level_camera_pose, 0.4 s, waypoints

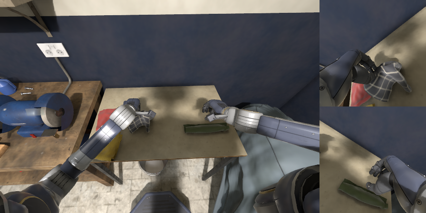R 232 515 380, -15 97 21, -5 -22 97, 24, tips 15 27 125, 21 66 126, 4 67 125, -13 66 121, -27 69 109. L -119 545 417, 0 98 22, 2 22 -97, 0, tips 15 -40 124, 21 -57 124, 4 -53 127, -13 -49 121, -27 -51 109. Base. Head -3 50. Camera 1504, 0 77 64, 100 0 0
R558629345485597521495478597024t500500500i500500500m500500500r500500500l500500500 L470636354500598522502522403000t500500500i500500500m500500500r500500500l500500500 B500500500 E500500

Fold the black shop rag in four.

Rt500500499i500501500m500501500 L471630349500600509502509400000t502480491i499508497m500509495
